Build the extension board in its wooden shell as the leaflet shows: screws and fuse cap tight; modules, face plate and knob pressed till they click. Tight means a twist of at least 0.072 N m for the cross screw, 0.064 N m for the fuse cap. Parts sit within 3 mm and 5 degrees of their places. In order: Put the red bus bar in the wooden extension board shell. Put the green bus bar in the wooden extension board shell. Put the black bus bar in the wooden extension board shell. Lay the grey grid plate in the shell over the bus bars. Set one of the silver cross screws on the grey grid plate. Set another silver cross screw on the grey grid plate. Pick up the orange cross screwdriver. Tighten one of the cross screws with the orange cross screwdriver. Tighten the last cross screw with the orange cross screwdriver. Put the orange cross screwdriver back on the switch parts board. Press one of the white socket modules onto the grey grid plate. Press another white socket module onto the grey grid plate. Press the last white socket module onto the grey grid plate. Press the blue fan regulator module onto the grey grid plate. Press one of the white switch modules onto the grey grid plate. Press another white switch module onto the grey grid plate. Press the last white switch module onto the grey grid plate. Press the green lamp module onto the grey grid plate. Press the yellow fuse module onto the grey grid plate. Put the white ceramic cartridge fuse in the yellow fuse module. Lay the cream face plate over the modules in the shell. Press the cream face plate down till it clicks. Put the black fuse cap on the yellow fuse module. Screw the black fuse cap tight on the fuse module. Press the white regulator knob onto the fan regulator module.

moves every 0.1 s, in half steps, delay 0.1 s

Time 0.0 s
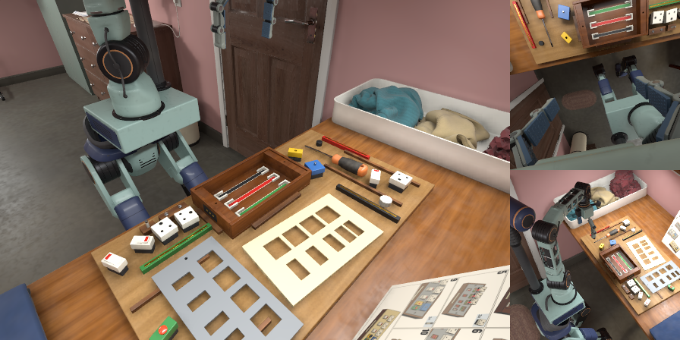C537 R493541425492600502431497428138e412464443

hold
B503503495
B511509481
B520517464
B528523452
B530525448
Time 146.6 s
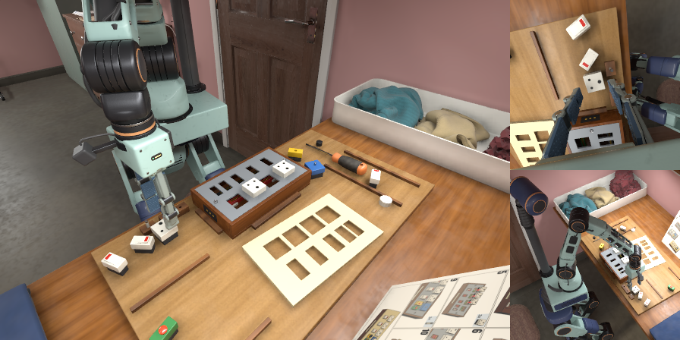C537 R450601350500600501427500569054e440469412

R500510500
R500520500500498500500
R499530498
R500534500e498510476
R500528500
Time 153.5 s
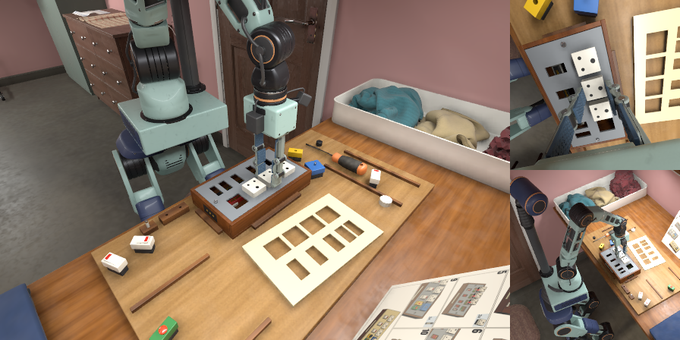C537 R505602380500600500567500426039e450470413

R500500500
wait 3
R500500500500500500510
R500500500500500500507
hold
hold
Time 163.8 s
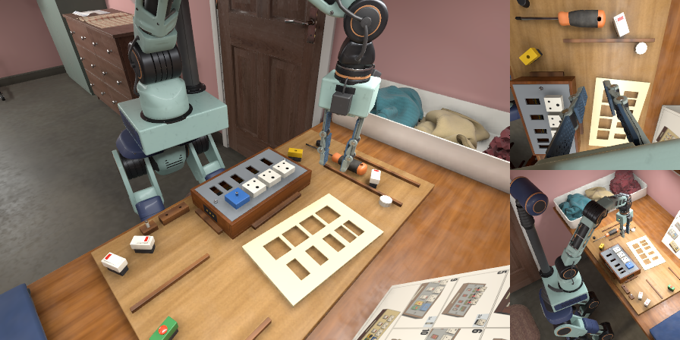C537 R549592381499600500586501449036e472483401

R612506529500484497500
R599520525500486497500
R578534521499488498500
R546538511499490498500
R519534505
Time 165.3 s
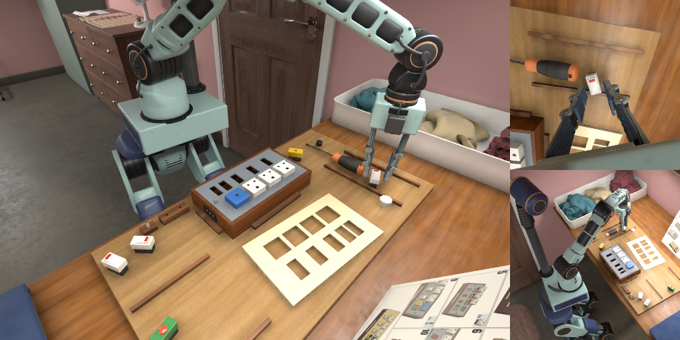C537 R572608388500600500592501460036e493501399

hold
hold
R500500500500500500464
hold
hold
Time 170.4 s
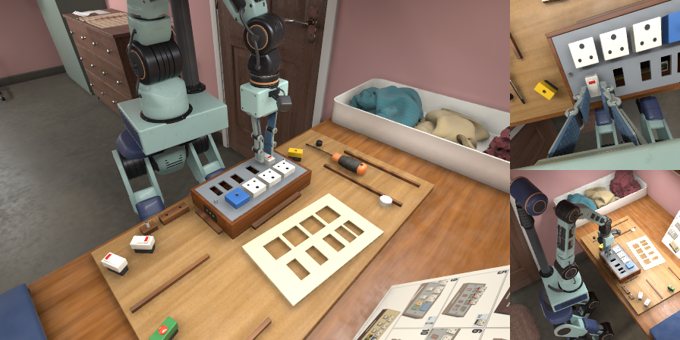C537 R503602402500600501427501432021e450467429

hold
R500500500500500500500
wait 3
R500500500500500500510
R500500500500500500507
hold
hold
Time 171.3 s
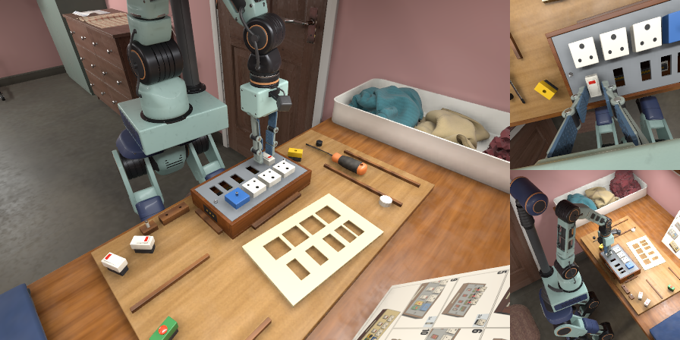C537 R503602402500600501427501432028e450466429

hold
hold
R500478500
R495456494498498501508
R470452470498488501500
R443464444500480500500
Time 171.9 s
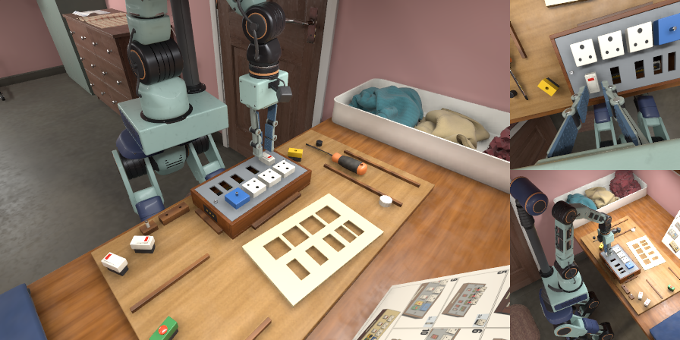C537 R502595400500600500428500430031e447466432

R423480426500474500500
R415492417500472500500
R414500415501472502500
R413502414500470503500
R414500415498470501500
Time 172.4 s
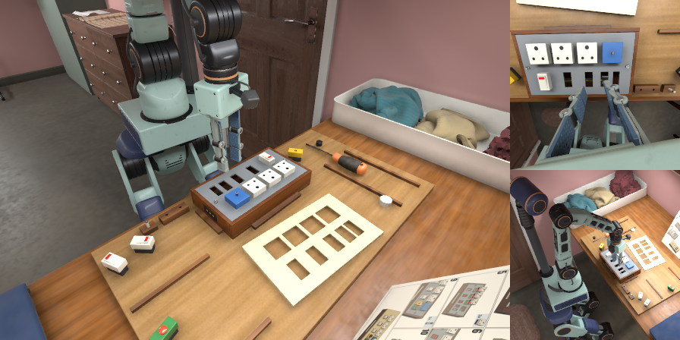C537 R480592379501600501448501415036e439465434

R414500415498470501500
R414500415497472503500
R413502414497472503500
R413504414498470501500
R417508416498472501500
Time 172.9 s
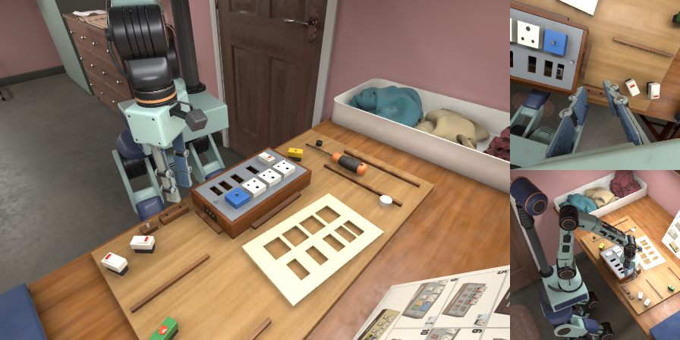C537 R454592354501600501476501403036e439467421

R427520425498474501500
R440534440498476501500
R466538466497484503500
R487534485497490503500
R496520495
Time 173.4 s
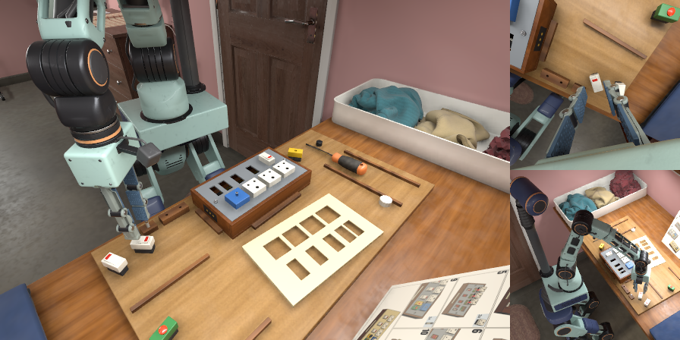C537 R441599341500600501494501400036e439471408

hold
hold
R503500500
hold
hold
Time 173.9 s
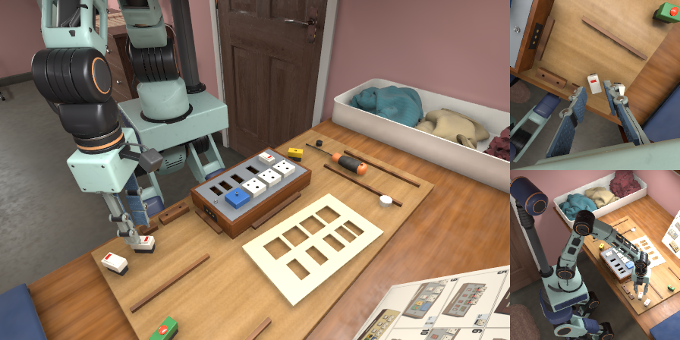C537 R441600340500600500495500400036e439471406

R498510501
R498522501
R500532500
R500536500
R500528500
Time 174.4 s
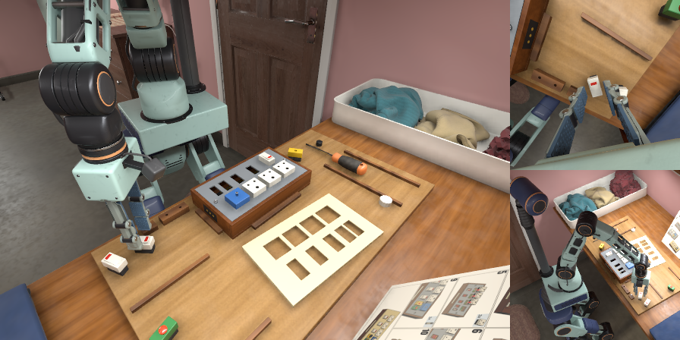C537 R440607340500600500495500400036e439473402

R500520500
hold
R500502500
R500500500500500500464
hold
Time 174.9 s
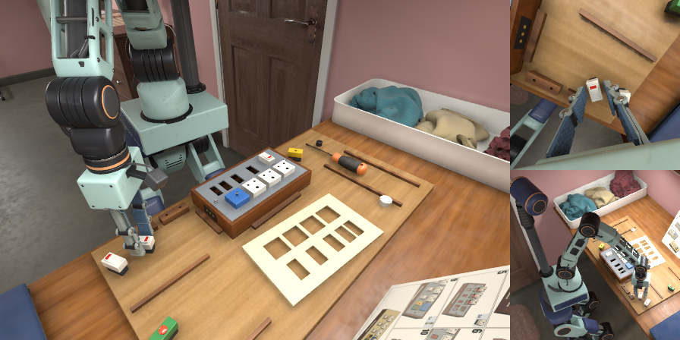C537 R440609340500600500495500400036e440474400

hold
hold
hold
hold
hold
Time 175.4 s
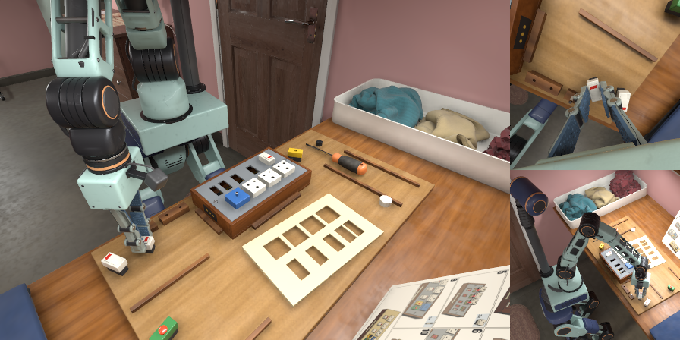C537 R440609340500600500495500400021e440474400

hold
R501478502500502500500
R503452503500506500500
R509426511500516500500
R519412520500524500500
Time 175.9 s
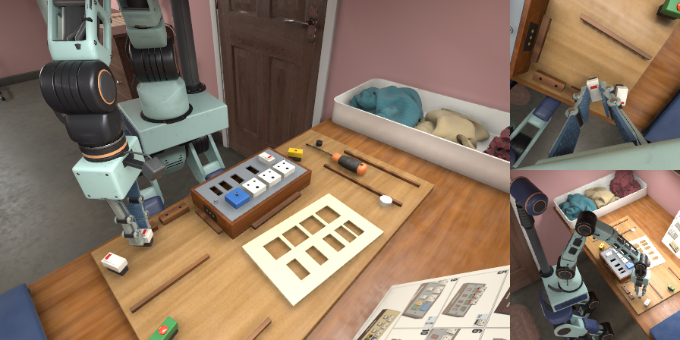C537 R441600342500600500489500401021e439471408

R543422540500530500500
R565446560503532500500
R580472574503532500500
R584492579502534499500
R585500580502534499500
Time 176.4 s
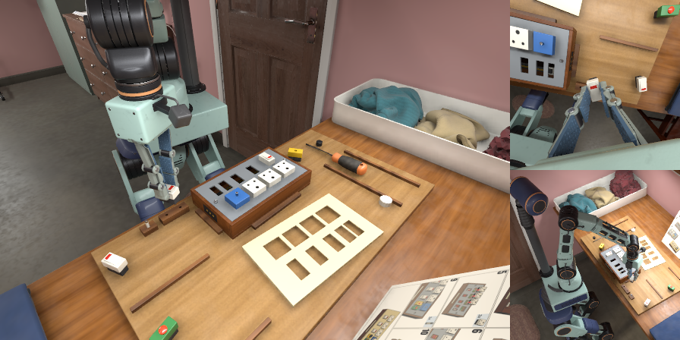C537 R459587358500600499459499409021e438465427

R584502579502532499500
R585504578502532499500
R585508578502532499500
R572520568502530499500
R556534552502526499500
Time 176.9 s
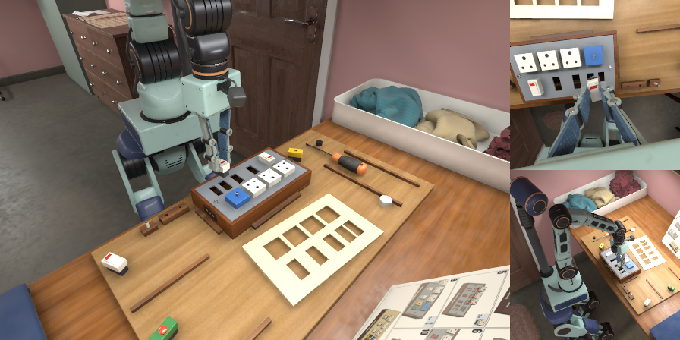C537 R481589379499600499434499425021e439464434

R536538530502520499500
R516534513502512499500
R504520505
R501506502500502497500
hold
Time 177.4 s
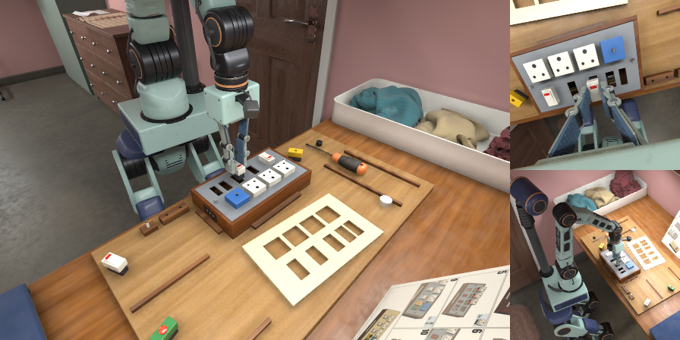C537 R486596383500600500426500432021e443465430

hold
R499504498
R500510500
R500516500
R500516500
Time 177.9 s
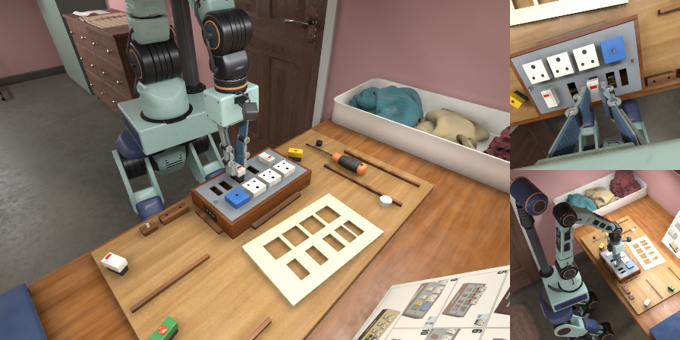C537 R486598383500600500426500433021e444465429

R500510500
hold
hold
R500512500
R500522500
R500524500
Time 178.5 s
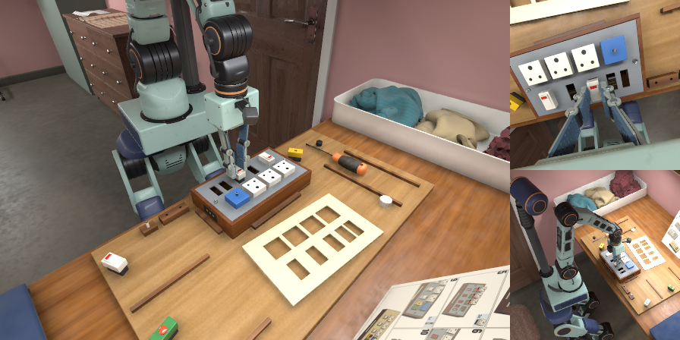C537 R486599383500600500426500432021e445466428

R500518500
R500520500
R500516500
hold
hold
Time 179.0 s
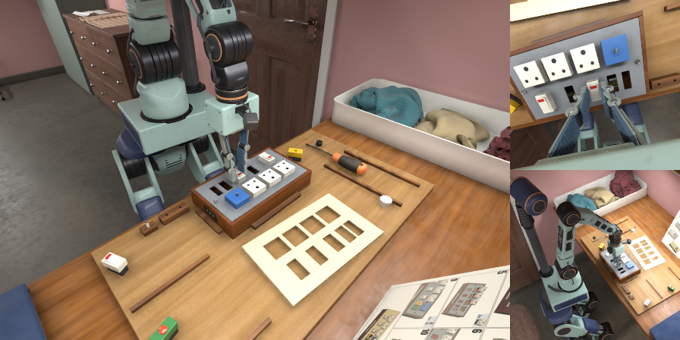C537 R486602383500600500426500432021e446466426

R500508500
R500502500
R500500500
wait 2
R500500500500500500510
R500500500500500500507
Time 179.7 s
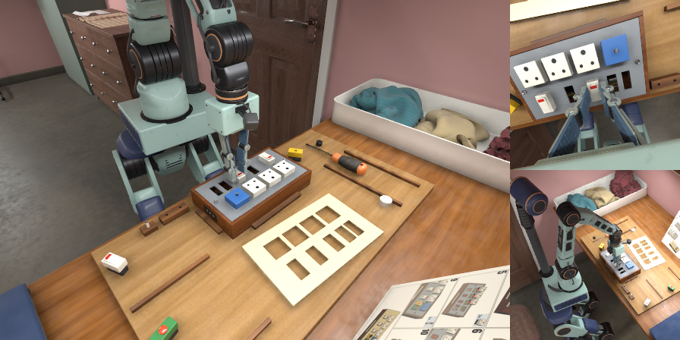C537 R486602383500600500426500432021e446466426

hold
hold
hold
hold
R500476500
R497454497500504500500
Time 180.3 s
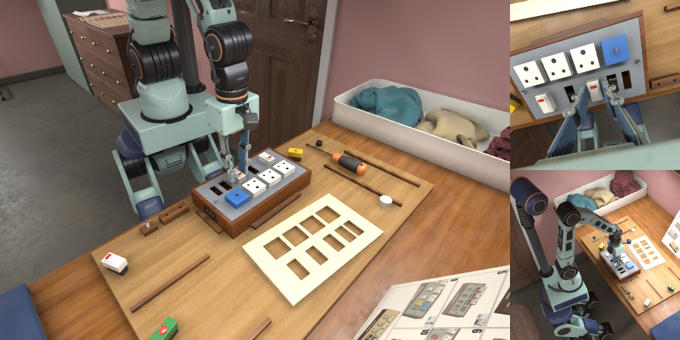C537 R486600383500600500426500432028e445466428

R480452483500528500500
R462466464500556500508
R451480450502572499500
R444494445503578500500
R440500443501578502500
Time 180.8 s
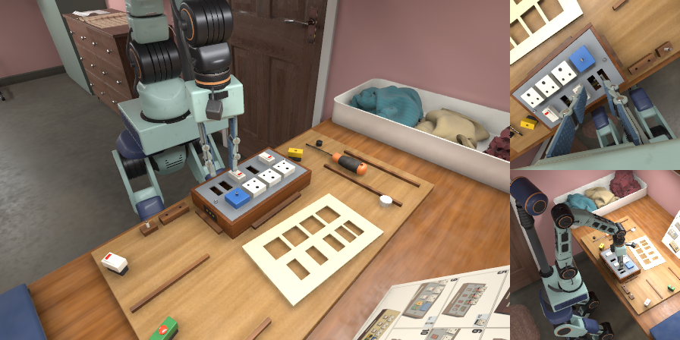C537 R476592373501600501402501478036e440465430

R439500442498578501500
R439500442498580501500
R441500442498578501500
R441500442498578501500
R441500442500578500500
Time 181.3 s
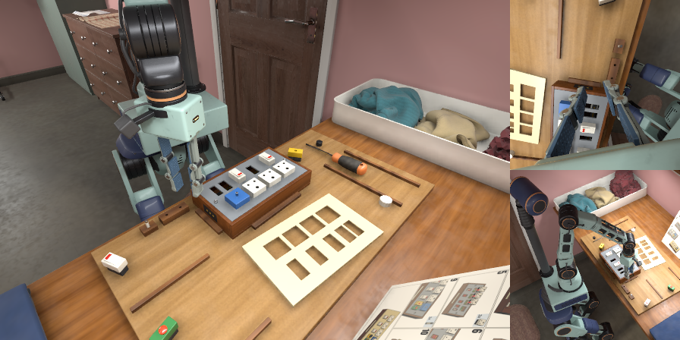C537 R461591358500600500411500545036e440466425

R441500442500578500500
R439500442500580503500
R441500442498578501500
R440502440498578501500
R441508442500578500500
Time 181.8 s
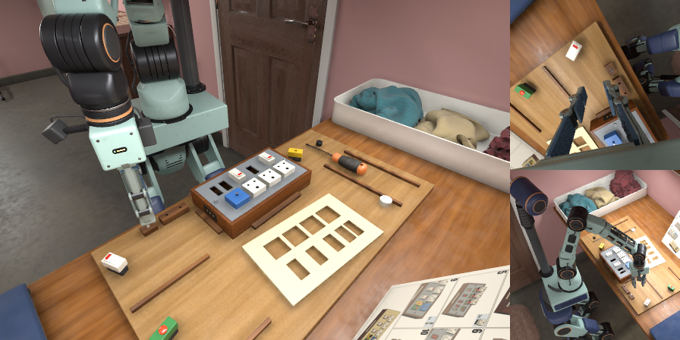C537 R444592342500600501467500594036e442469414

R444514445498578501500
R452526454498570501500
R468534467498558501500
R482534481498544501500
R492526491498530501500
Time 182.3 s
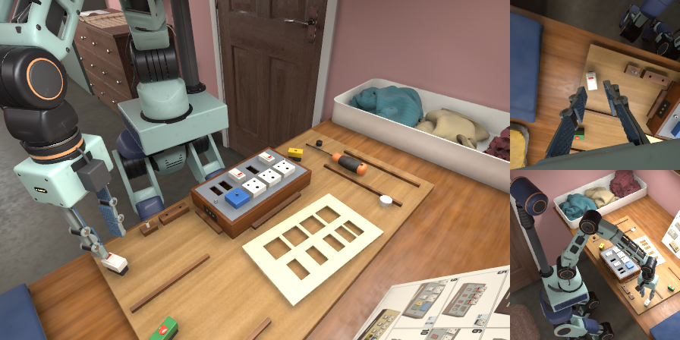C537 R431599330500600501534499594036e445476399

R499512498500514500500
R500504500
hold
hold
R498508501
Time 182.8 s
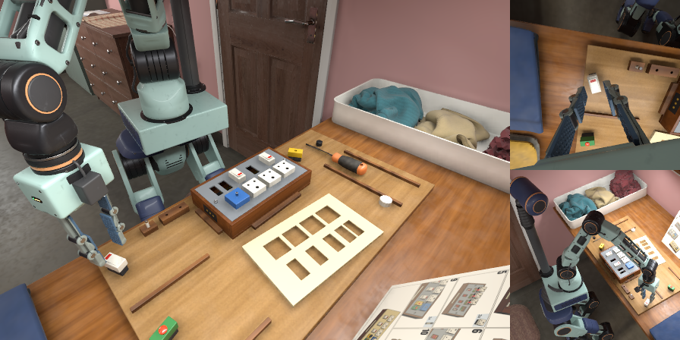C537 R431601329500600501540499592036e445476397

R497520500
R497530500
R499536498
R500530500498500501500
R501520502
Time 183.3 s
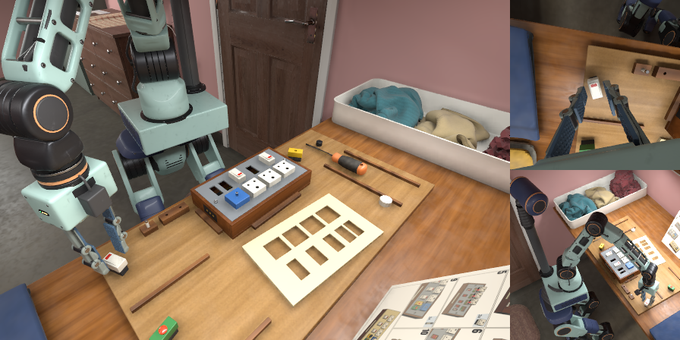C537 R430607329500600501540499592036e446479394

hold
R500502500
R500500500500500500464
hold
hold
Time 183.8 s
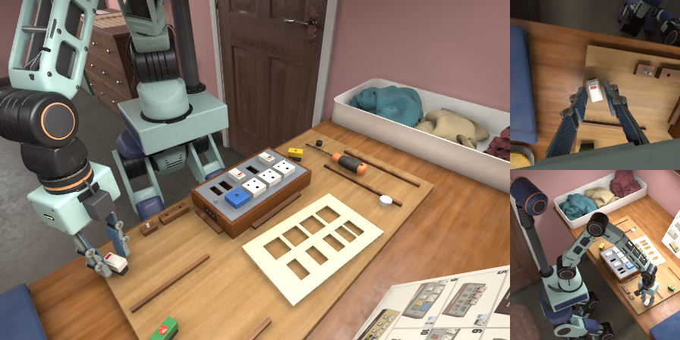C537 R430609330499600500540500592024e446479393

hold
hold
hold
hold
hold
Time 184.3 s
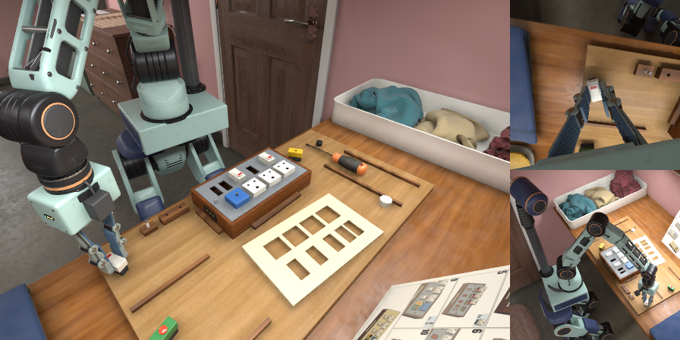C537 R430609330499600500540500592021e446479393

R500480500500486500500
R501456502500472500500
R508432509500454500500
R518420519500436500500
R536424537500428500500
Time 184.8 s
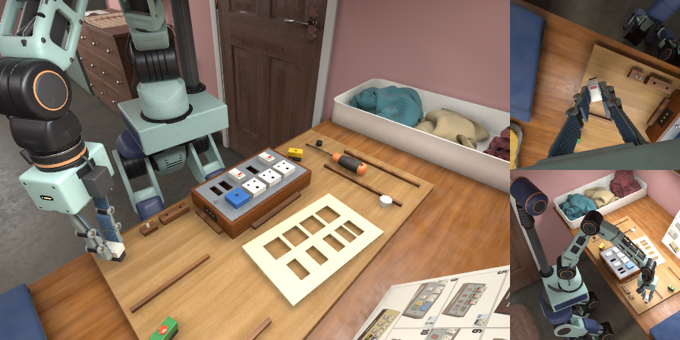C537 R432596331499600499506501600021e443473403

R555438553502424499500
R567464562501422502500
R573488569501422502500
R576498572503424500500
R576500572502424499500
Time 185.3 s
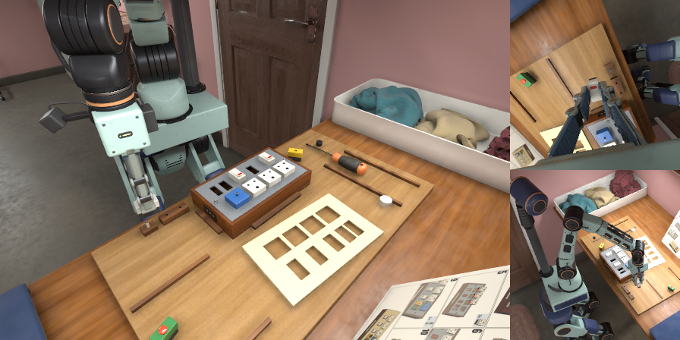C537 R451587349499600499437500577021e440467421

R576500572502424499500
R576500572503422500500
R576500572503422500500
R576500572502424499500
R576500572502424499500
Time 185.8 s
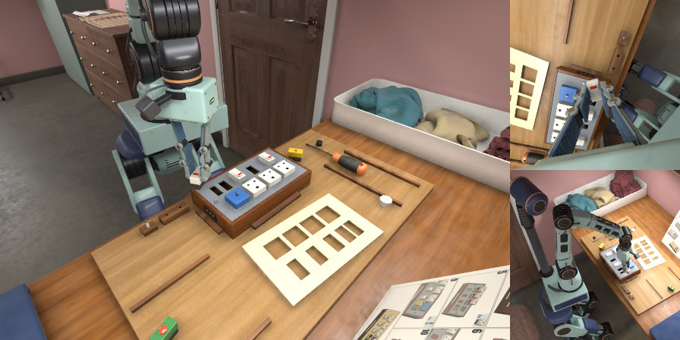C537 R472587369499600499401499513021e438465432

R576500572502422499500
R576504572503422500500
R574508571503424500500
R565518560502432499500
R548530546502444499500
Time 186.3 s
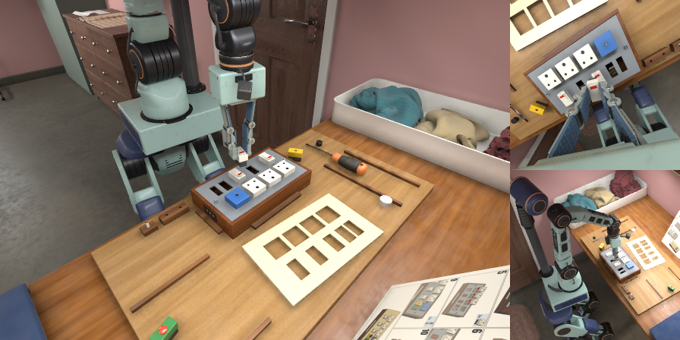C537 R491588387499600499414498449021e439464435

R526536525502466499500
R509534508
R500520500
R499506498
hold
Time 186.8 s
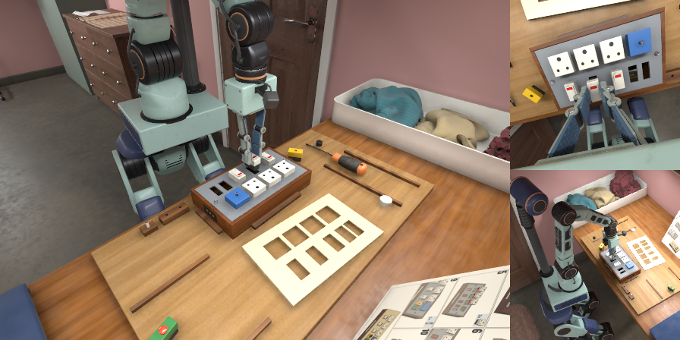C537 R495595391499600500426499432021e445465432

R500500500500500500500
hold
R502506499
R502512499502500499500
R500516500
R500516500
R500510500
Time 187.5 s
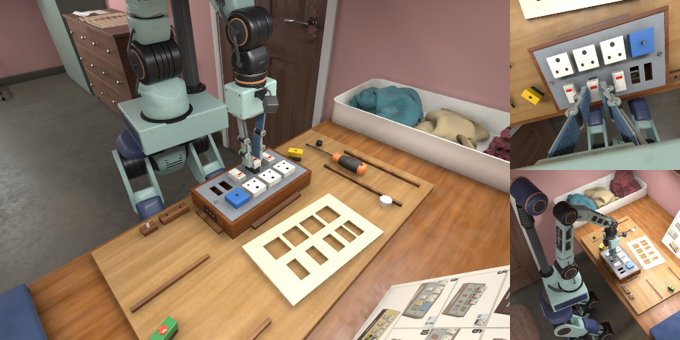C537 R495598391500600501426500432021e446466429

hold
hold
R500512500
R500522500
R500524500
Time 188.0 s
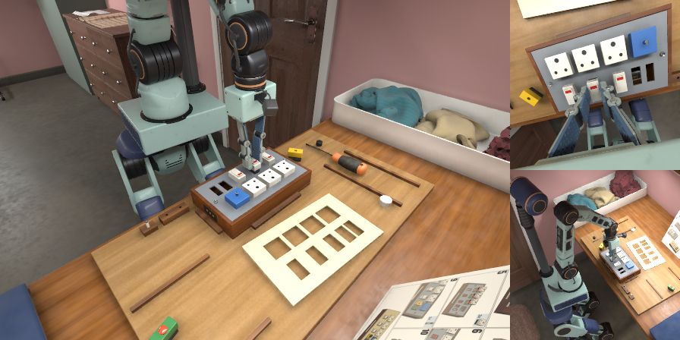C537 R496599391500600500426500432021e447466429

R500518500
R500518500
R500516500
hold
hold
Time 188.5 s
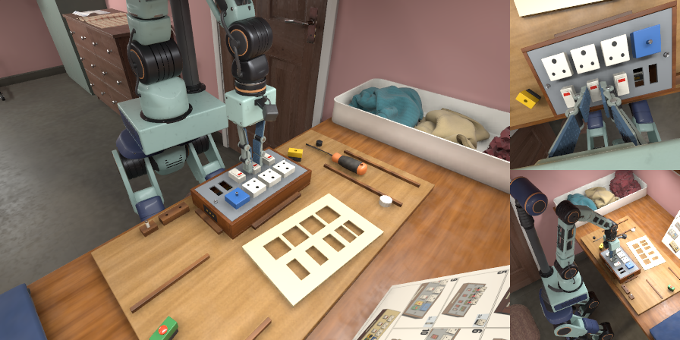C537 R496602391500600500426500432021e449466427

R500508500
R500502500
R500500500
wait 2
R500500500500500500510
R500500500500500500507
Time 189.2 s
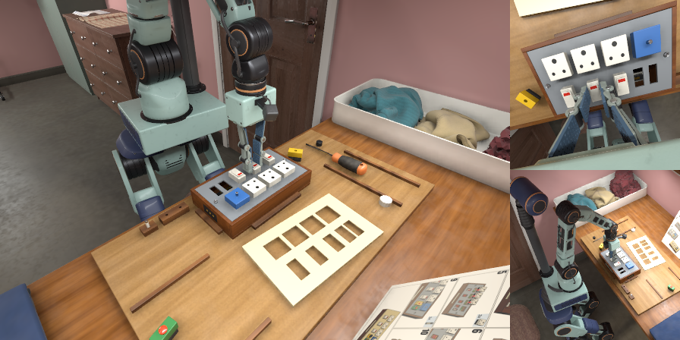C537 R496602391500600500426500432022e448466428

hold
hold
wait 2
R500478500
R498456494500504500505
R485452460500518500500
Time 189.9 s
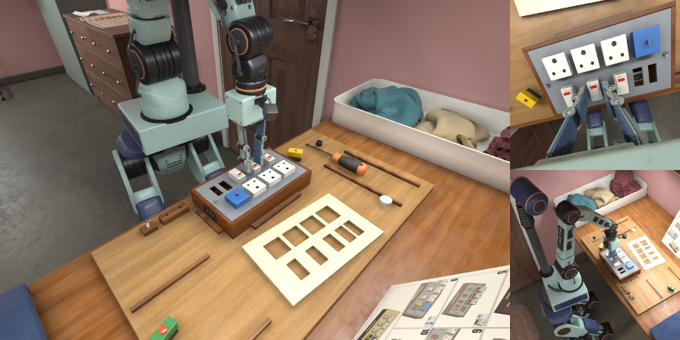C537 R496598391500600500426500433028e445465430

R473464424500532500500
R464482400501538502500
R462494391501540502500
R461500387500542500500
R459500388497542500500
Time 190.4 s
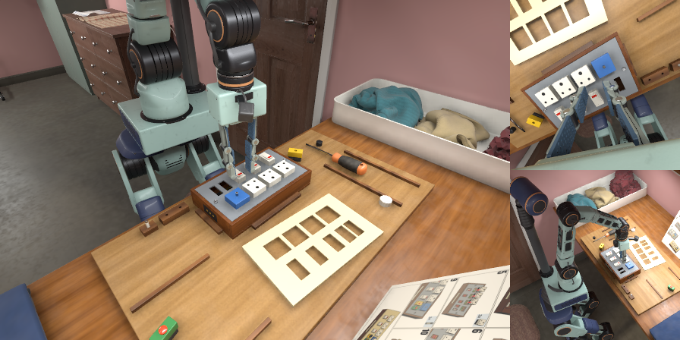C537 R487592368500600501409500459033e447467422

R458500387497542500500
R460500385498542501500
R461500387498540501500
R462500391498540501500
R461500390497542500500
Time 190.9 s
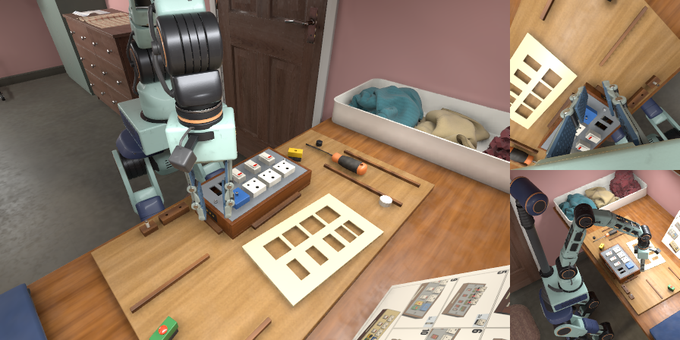C537 R476592337500600501400500498033e452474404

R461502390497540500500
R458502387498542501500
R462508391498540501500
R468520405497536500500
R474534425497532500500
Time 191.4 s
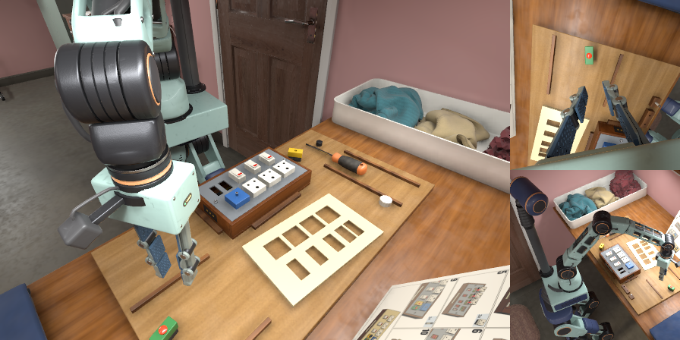C537 R465593306499600501407499536033e454488384

R484538453497524500500
R495534481497514500500
R500518497
hold
hold
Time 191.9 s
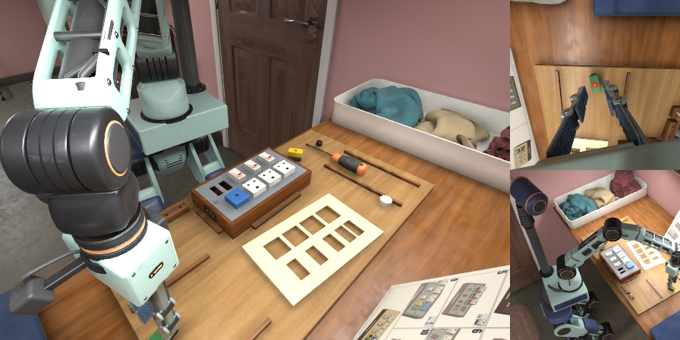C537 R462601298500600501414499551033e455494378

R500500500500500500500
hold
R500502500
R500510500500502500500
R498522501500504500500
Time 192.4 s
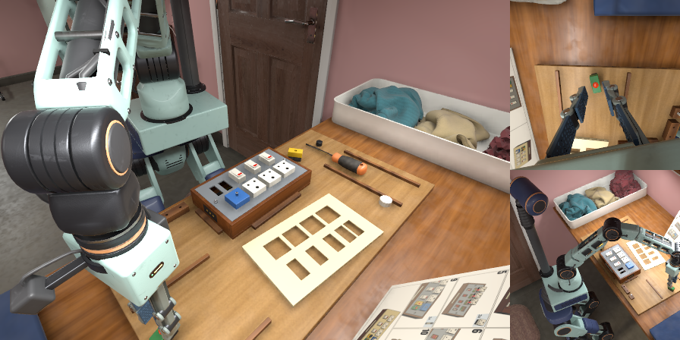C537 R462601298500600500414500551033e455494378

R498532501500504500500
R499536498500504500500
R500530500
R500520500
R500508500
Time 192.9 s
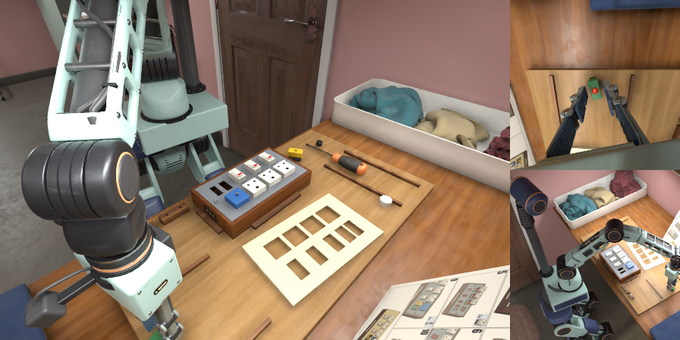C537 R462609298500600501415499553033e456497376

hold
hold
R500500500500500500467
hold
hold
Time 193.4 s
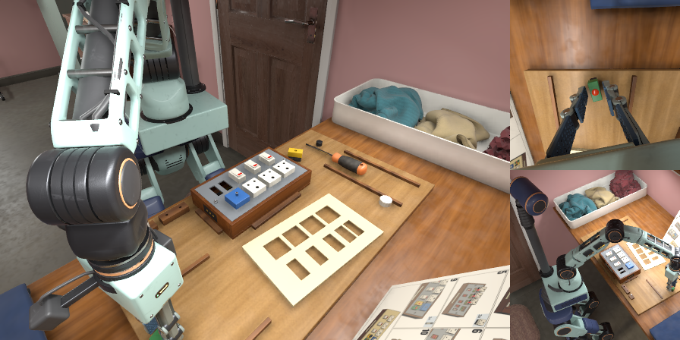C537 R462610298500600501415499553028e456497375

hold
hold
hold
hold
hold
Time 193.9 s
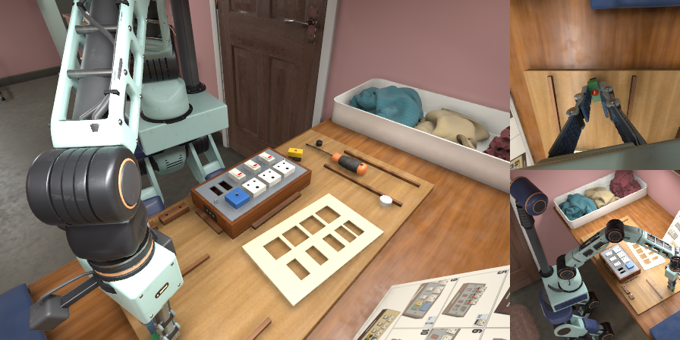C537 R461610298500600501415499553018e456497375

R501478502500492500500
R501452504500484500500
R503424516500472500500
R506414532500462500500
R509420560500458500500
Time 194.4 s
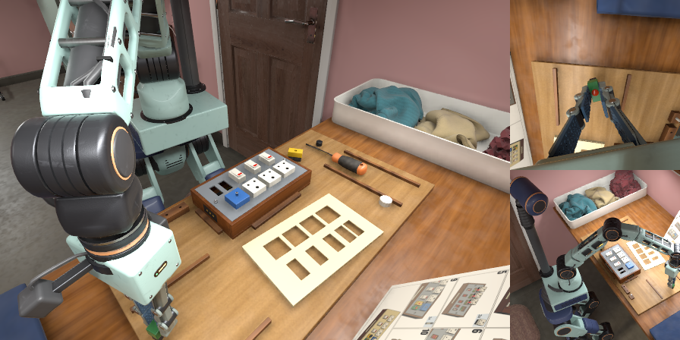C537 R462598300500600500408500539018e453489382

R513440588500454500500
R517468605501452502500
R521490613503454500500
R522500614503454500500
R520502616501454502500
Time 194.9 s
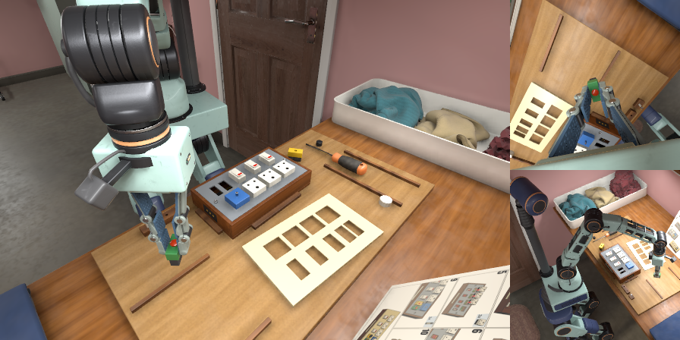C537 R466587323500600499400500501018e449476400

R519500617503454500500
R519500614503454500500
R518504612503454500500
R519508611503454500500
R518522597503460500500
